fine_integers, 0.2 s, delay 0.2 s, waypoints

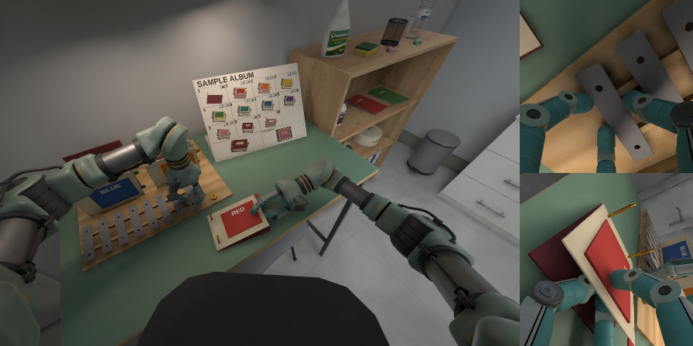R 444 34 27, -42 84 -33, 67 54 51, 3, tips 0 -9 147, 10 6 147, -7 2 146. L 494 244 25, 0 0 -100, -51 86 0, 32, tips 0 26 147, 18 -12 147, -22 -13 147. Base. Camera 107 5 560, 68 4 -73, 5 -100 0
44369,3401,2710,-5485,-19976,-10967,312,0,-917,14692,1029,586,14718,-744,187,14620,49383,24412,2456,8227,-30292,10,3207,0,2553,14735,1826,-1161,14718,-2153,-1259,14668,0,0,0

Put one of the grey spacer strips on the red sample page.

44362,3408,2662,-5501,-20046,-10925,1053,0,-1368,14693,1448,832,14758,-1061,443,14607,49391,24425,2437,8227,-30293,14,1398,0,1823,14493,1214,-653,14427,-1498,-870,14441,27,5,-8
